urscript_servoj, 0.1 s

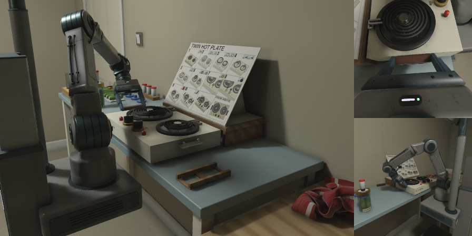R joints -81 29 -33 100 -10 87 -39, 340 274 78, -2 -65 -76, -100 3 1, 95. Torso joints 404. Base. Camera -216 -890 412, 54 79 -29, 83 -56 0
servoj([-1.4093, 0.5134, -0.5838, 1.7381, -0.1740, 1.5203, -0.6801])
rq_move(34)
set_torso([0.404])
set_base([0.000, 0.000, 0.0000])

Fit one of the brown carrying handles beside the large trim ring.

servoj([-1.4080, 0.5180, -0.5818, 1.7409, -0.1723, 1.5134, -0.6784])
rq_move(58)
set_base([0.000, 0.000, 0.0003])
